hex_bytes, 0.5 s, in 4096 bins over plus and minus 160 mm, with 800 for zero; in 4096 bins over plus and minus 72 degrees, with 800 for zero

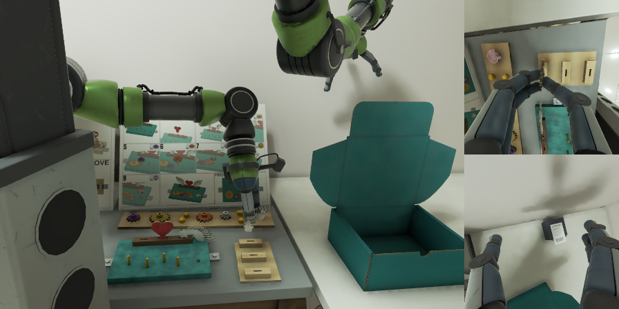R 356 115 1028, 34 81 48, 93 -37 -5, 126, tips 0 -75 146, 12 74 147, -12 74 147. L 55 376 669, 19 97 12, -5 13 -99, 0, tips 0 7 145, 12 -7 146, -12 -7 146. Base. Camera 463, 1 33 94, 100 -3 0

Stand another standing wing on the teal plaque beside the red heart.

80080080080080080000080080080080080080080080080066F91E6F187C947B69FF1800800800800800800800800800800800800
